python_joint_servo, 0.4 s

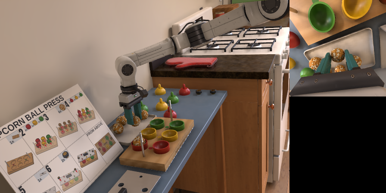R joints 37 70 -93 68 -108 81 -129, 886 20 55, 0 -1 -100, 30 95 -1, 45. Torso joints 492. Base. Camera 388 1077 598, 36 -86 -36, -93 -33 -14
arm.servo_j([0.645, 1.224, -1.616, 1.192, -1.887, 1.406, -2.251])
arm.gripper.move(0.045)
torso.move(0.492)
base.move(0.000, 0.000, 0.000)

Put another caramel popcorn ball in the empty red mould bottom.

arm.servo_j([0.659, 1.277, -1.591, 1.440, -1.866, 1.516, -2.041])
arm.gripper.move(0.042)
torso.move(0.491)
